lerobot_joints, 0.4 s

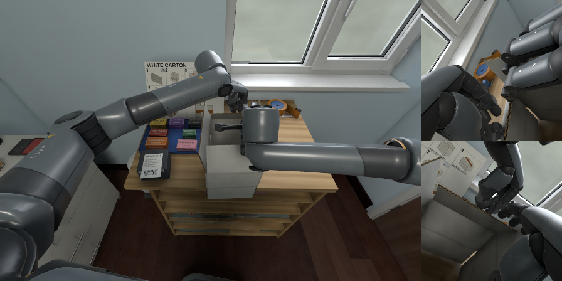R joints 71 54 -81 125 28 -83 98, 557 -36 254, 20 -1 -98, 98 -4 20, 96, tips 17 -37 106, 32 129 107, 6 131 108, -21 131 104. L joints 64 39 -55 89 62 -60 17, 671 4 253, 3 -2 -100, -73 68 -3, 8, tips 16 -38 122, 25 -61 125, 6 -62 124, -14 -62 121. Torso joints 769. Base. Camera 127 12 673, 66 11 -74, 16 -99 0
{"right_j1.pos": 71.2, "right_j2.pos": 53.9, "right_j3.pos": -81.3, "right_j4.pos": 125.5, "right_j5.pos": 27.7, "right_j6.pos": -82.5, "right_j7.pos": 97.8, "right_grip.pos": 100, "right_thumb_x.pos": 17.0, "right_thumb_y.pos": -37.0, "right_thumb_z.pos": 106.3, "right_index_x.pos": 31.8, "right_index_y.pos": 129.3, "right_index_z.pos": 106.7, "right_middle_x.pos": 5.6, "right_middle_y.pos": 131.2, "right_middle_z.pos": 107.8, "right_ring_x.pos": -20.5, "right_ring_y.pos": 130.9, "right_ring_z.pos": 104.3, "left_j1.pos": 63.9, "left_j2.pos": 38.6, "left_j3.pos": -55.3, "left_j4.pos": 89.3, "left_j5.pos": 62.4, "left_j6.pos": -60.1, "left_j7.pos": 17.0, "left_grip.pos": 8, "left_thumb_x.pos": 16.2, "left_thumb_y.pos": -37.6, "left_thumb_z.pos": 122.0, "left_index_x.pos": 24.8, "left_index_y.pos": -61.5, "left_index_z.pos": 124.8, "left_middle_x.pos": 5.6, "left_middle_y.pos": -61.9, "left_middle_z.pos": 124.4, "left_ring_x.pos": -13.9, "left_ring_y.pos": -62.2, "left_ring_z.pos": 120.6, "t1.pos": 769.4, "forward.pos": 0.0, "left.pos": 0.0, "turn_left.pos": 0.0}

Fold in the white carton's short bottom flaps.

{"right_j1.pos": 69.8, "right_j2.pos": 51.5, "right_j3.pos": -82.6, "right_j4.pos": 118.9, "right_j5.pos": 30.9, "right_j6.pos": -77.6, "right_j7.pos": 96.0, "right_grip.pos": 100, "right_thumb_x.pos": 17.0, "right_thumb_y.pos": -37.4, "right_thumb_z.pos": 106.4, "right_index_x.pos": 31.6, "right_index_y.pos": 129.5, "right_index_z.pos": 106.7, "right_middle_x.pos": 5.6, "right_middle_y.pos": 130.9, "right_middle_z.pos": 108.1, "right_ring_x.pos": -21.0, "right_ring_y.pos": 131.0, "right_ring_z.pos": 104.2, "left_j1.pos": 57.5, "left_j2.pos": 43.2, "left_j3.pos": -55.5, "left_j4.pos": 96.3, "left_j5.pos": 59.9, "left_j6.pos": -58.1, "left_j7.pos": 18.2, "left_grip.pos": 19, "left_thumb_x.pos": 18.3, "left_thumb_y.pos": -27.0, "left_thumb_z.pos": 124.9, "left_index_x.pos": 24.4, "left_index_y.pos": -61.1, "left_index_z.pos": 124.5, "left_middle_x.pos": 5.6, "left_middle_y.pos": -62.5, "left_middle_z.pos": 124.6, "left_ring_x.pos": -14.0, "left_ring_y.pos": -62.2, "left_ring_z.pos": 120.6, "t1.pos": 767.0, "forward.pos": 0.0, "left.pos": 0.0, "turn_left.pos": 0.0}
